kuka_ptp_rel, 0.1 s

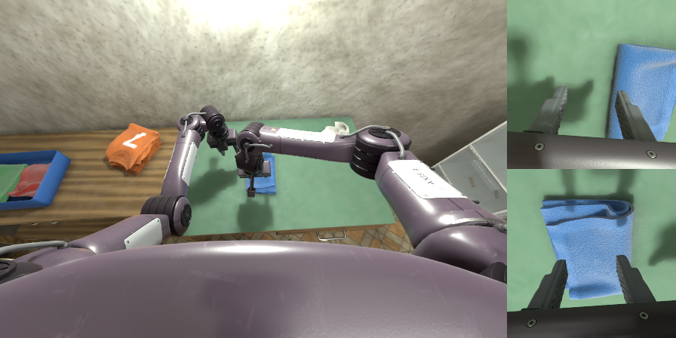R joints 65 10 -95 78 -76 -40 156, 474 -17 112, 26 -13 -96, 0 99 -14, 52. L joints 32 -5 2 58 -55 -83 -124, 587 99 116, 5 -18 -98, 2 -98 18, 52. Torso joints 845. Base. Head 0 60. Camera 124 1 779, 50 0 -87, 0 -100 0

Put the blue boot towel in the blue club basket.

R: PTP_REL {A1 -0.34, A2 -0.89, A3 -0.19, A4 -1.14, A5 0.51, A6 -0.13, A7 -0.35}
L: PTP_REL {A1 0.52, A2 -0.04, A3 -1.67, A4 -1.19, A5 1.29, A6 1.13, A7 0.16}
